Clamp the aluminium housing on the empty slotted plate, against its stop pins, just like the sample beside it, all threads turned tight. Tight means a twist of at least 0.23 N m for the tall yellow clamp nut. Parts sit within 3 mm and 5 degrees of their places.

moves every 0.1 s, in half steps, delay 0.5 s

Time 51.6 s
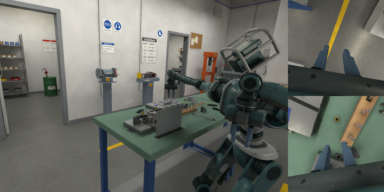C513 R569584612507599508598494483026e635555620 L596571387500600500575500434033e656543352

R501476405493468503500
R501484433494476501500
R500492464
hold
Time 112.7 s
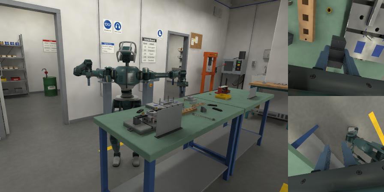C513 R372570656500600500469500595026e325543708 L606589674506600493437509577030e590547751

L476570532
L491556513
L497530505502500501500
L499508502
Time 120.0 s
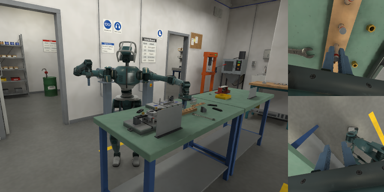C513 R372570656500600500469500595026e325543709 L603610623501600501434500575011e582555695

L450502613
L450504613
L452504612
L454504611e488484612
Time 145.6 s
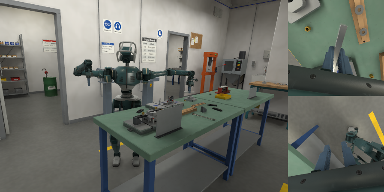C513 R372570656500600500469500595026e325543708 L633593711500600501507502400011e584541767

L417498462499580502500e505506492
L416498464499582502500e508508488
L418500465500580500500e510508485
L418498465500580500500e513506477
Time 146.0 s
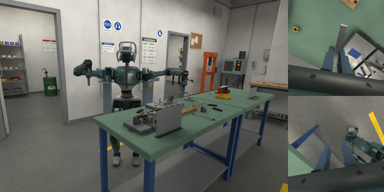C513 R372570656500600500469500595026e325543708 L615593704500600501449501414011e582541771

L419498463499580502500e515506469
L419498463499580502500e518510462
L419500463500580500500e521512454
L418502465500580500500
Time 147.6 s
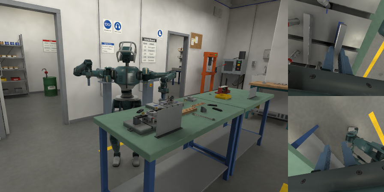C513 R372570656500600500469500595026e325543708 L559610681500600501434499575011e591546748

L501524498
L501518498
L500510500
hold
hold
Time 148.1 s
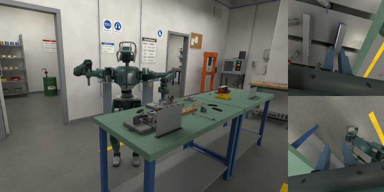C513 R372570656500600500469500595026e325543708 L559611681500600501434499575011e591546748

L500502500500500500515
hold
hold
hold
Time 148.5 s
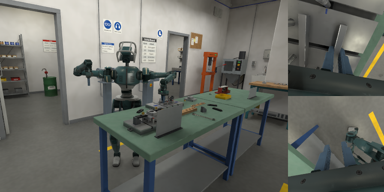C513 R372570656500600500469500595026e325543708 L559615680501600501433500574011e591546746

hold
hold
L502472501
L502444504500498500500
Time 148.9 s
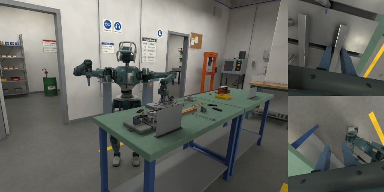C513 R372571656500600500469500595026e325543708 L559615680501600501433500574026e591547746

L513418513500486500500
L528408526500472500540e490500544
L547428541500454500540e483498563
L563460553500436500540
L571484559500428500539
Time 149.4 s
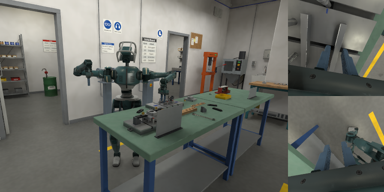C513 R372570656500600500469500595026e325543708 L559611680501600501433500574026e591546747

L573496560500426500500
L575500561500426500500
L573502560500426500500e463492560
L574502558500428500500e467498550
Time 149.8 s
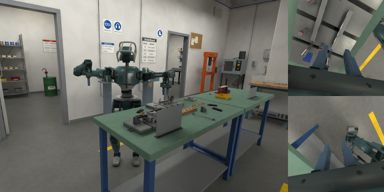C513 R372570656500600500469500595026e325543708 L567595687501600501416500555042e589546756

L574500558500428500500
L573500560500426500500
L573502560501426498500
L573500560501426498500e481496521
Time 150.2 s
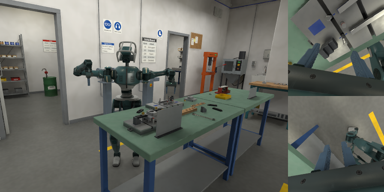C513 R372571656500600500469500595026e325543708 L583594699500600501400500504076e582542772

L574500558500426500500e486498515
L574502558500428500500e492500509
L574500558501428498500
L573500560501428498500
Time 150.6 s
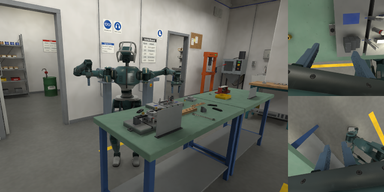C513 R372570656500600500469500595026e325543708 L599594712500600501413500451076e575540781

L573502560500428500500
L571500559500428500500e507502493
L572500557500428500500
L574502558500426500500
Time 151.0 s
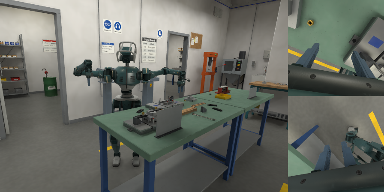C513 R372570656500600500469500595026e325544708 L615594724499600501451500413076e572540785

L574502558501426498500
L572504557501428498500
L571512556501430498500e530514465
L560542547500442500500
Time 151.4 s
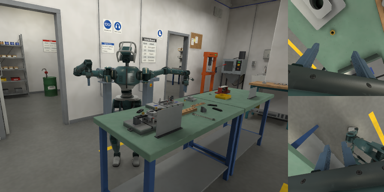C513 R372571656500600500469500595026e325543708 L630594737499600501502501400076e572539784

L546568535500456500500
L528574519501474498500
L511562505501490498500
L503534499
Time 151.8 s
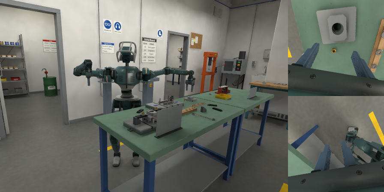C513 R372570656500600500469500595026e325543708 L644595747500600501548501412076e577539779

L500512500
hold
hold
L493514493
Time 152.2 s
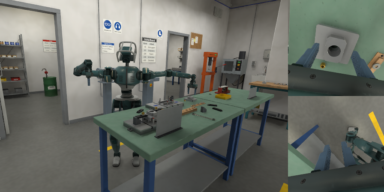C513 R372570656500600500469500595026e325543708 L655608755500600500575501434076e582545772

L487528487500502500500
L485534486
L486530488502502501500
L491518492
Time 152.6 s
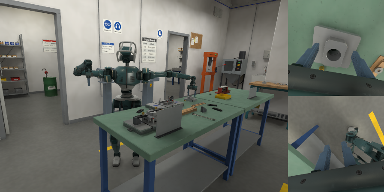C513 R372570656500600500469500595026e325543708 L655611755500600501575501434076e582546772

hold
hold
L500500500498500499460
L500500500498500499460
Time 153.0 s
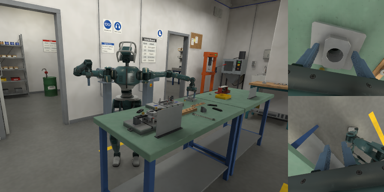C513 R372570656500600500469500595026e325543708 L653616753500600501575500433076e582547773

L499500502500500500460
L500500500500500500460
L500500500500500500460
L500500500500500500490
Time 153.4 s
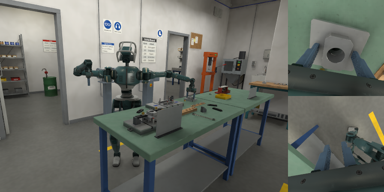C513 R372570656500600500469500595026e325543708 L651618752499600501574501433076e581547773

L500500500500500500490
L500500500500500500490
hold
hold
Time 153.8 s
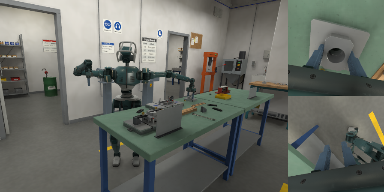C513 R372570656500600500469500595026e325543708 L651618753500600501574501433052e581547773

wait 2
L500474500e497498505
L500444500
L497404498500502500500
L490376493500506500500
L472380477500514500500
L451404458500526500500e476468525
L431440438498538499500
L420468428498544499500
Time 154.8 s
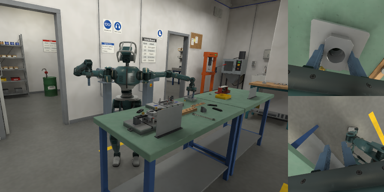C513 R372570656500600500469500595026e325543708 L652615752500600501574501433052e581546774

L414486424500546500500
L415492422500546500500e488502514
L413496421500546500500
L413496421499548502500
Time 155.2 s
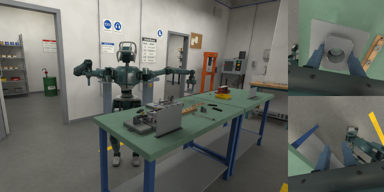C513 R372570656500600500469500595026e325543708 L646591748499600502567502425052e578537777

L413494421499548502500
L413494421499548502500
L415494422498546499500e519508479
L416494421498546499500e527516470
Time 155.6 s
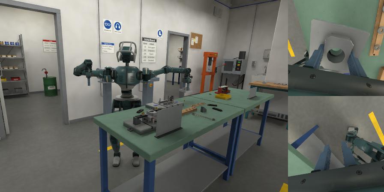C513 R372570656500600500469500595026e325543708 L631588734500600502543502410052e573536782

L414494420499548502500
L413494421499548502500
L413494421499546502500
L415494422500546500500
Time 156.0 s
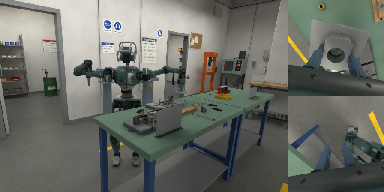C513 R372570656500600500469500595026e325543708 L612588718500600502509502400052e574536781

L416494423500546500500
L416494423500546500500
L423498428499542502500
L433506439499536502500
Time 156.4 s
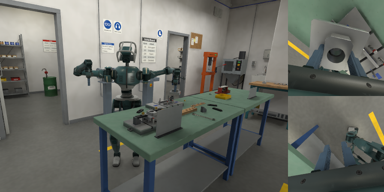C513 R372570656500600500469500595026e325543708 L591588700500600502470502405052e580538773

L454520460499524502500
L477532480500512500500
L492522495500504500500
L498504499
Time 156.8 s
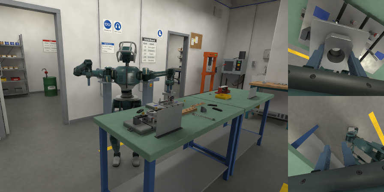C513 R372570656500600500469500595026e325543708 L575588686500600502444502417052e589542756

hold
hold
hold
L504512501498500499500
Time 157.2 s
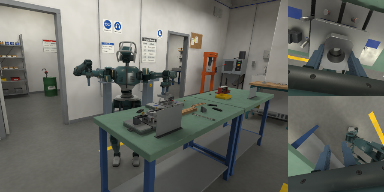C513 R372570656500600500469500595026e325543708 L563593675500600502426501433052e592546743

L507528497
L506538499
L503536499
L506524502
L509508501
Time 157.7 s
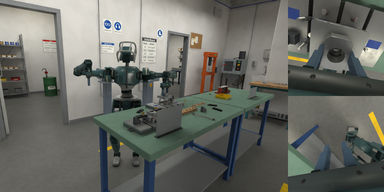C513 R372570656500600500469500595026e325543708 L563594674500600502426501433052e592546742

L507502500
L503502499
hold
hold
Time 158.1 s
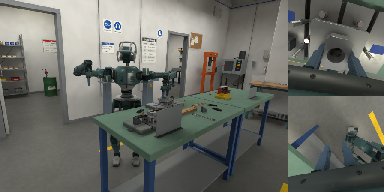C513 R372570656500600500469500595026e325543708 L564601674500600501426501433052e592546743

hold
L500494500500500500500
hold
hold
